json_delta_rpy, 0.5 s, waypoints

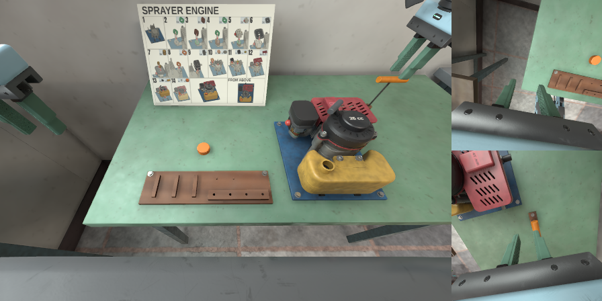R 614 -437 177, 0 1 -100, 100 -2 0, 28. L 414 320 187, 0 1 -100, 0 -100 -1, 44. Base. Head 0 54. Camera 212 0 398, 58 0 -81, 0 -100 0

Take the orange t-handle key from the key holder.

{"right": {"position": {"x": 18.9, "y": -12.4, "z": 0.2}, "rotation": {"roll": -0.3, "pitch": -0.4, "yaw": 0.3}}, "left": {"position": {"x": 0.0, "y": 0.1, "z": 0.0}}, "base": {"forward": 0.2, "left": -0.2, "turn_left": 0.0}}
